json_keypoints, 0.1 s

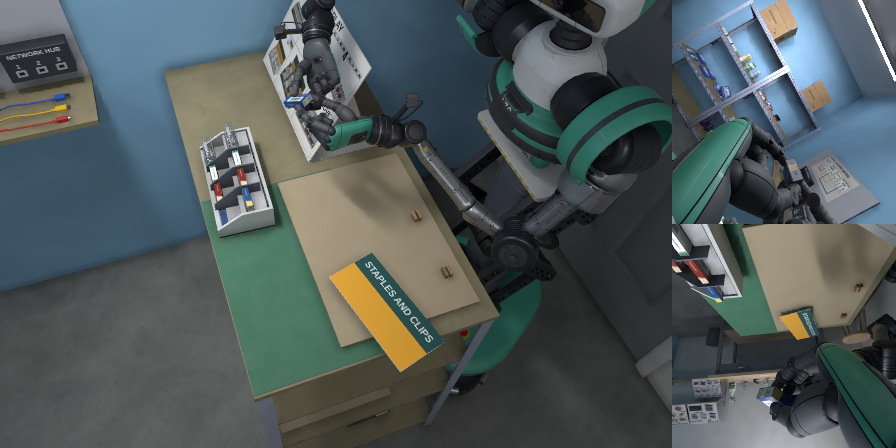R 527 -132 1162, 64 75 14, -31 43 -85, 9, tips 15 34 124, 24 58 125, 6 59 125, -10 40 59, -21 39 54. L 519 -102 1168, 60 -77 24, -78 -62 -4, 13, tips 16 -27 124, 15 -66 125, 7 -45 63, -10 -43 56, -22 -42 51. Base. Camera 756 674 1926, -21 -53 -82, -94 34 3
{"right": {"points": [449.6, -222.6, 1144.9, 531.2, -138.5, 1174.5, 522.1, -126.0, 1150.0], "thumb": [15.0, 34.4, 123.9], "index": [24.2, 57.8, 125.3], "middle": [6.0, 59.0, 125.2], "ring": [-9.7, 40.0, 59.4], "little": [-21.1, 39.4, 53.7]}, "left": {"points": [447.8, -10.0, 1139.9, 506.4, -112.4, 1167.6, 532.4, -91.7, 1168.9], "thumb": [15.6, -27.0, 123.8], "index": [15.2, -65.8, 125.3], "middle": [6.6, -44.7, 62.7], "ring": [-9.9, -42.6, 55.8], "little": [-21.8, -42.0, 50.8]}, "base": [0.0, 0.0, 0.000]}

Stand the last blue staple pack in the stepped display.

{"right": {"points": [449.7, -222.6, 1145.2, 529.9, -136.7, 1171.0, 523.7, -128.1, 1154.1], "thumb": [16.6, 45.4, 120.5], "index": [22.9, 51.4, 123.2], "middle": [6.0, 52.0, 123.3], "ring": [-9.7, 41.0, 57.1], "little": [-21.0, 40.2, 52.2]}, "left": {"points": [447.6, -9.7, 1139.6, 511.3, -108.0, 1167.6, 527.0, -95.6, 1168.4], "thumb": [16.4, -37.7, 121.4], "index": [17.2, -52.8, 121.3], "middle": [6.6, -44.8, 62.7], "ring": [-10.1, -42.6, 55.7], "little": [-21.4, -42.0, 50.7]}, "base": [0.0, 4.3, 0.000]}
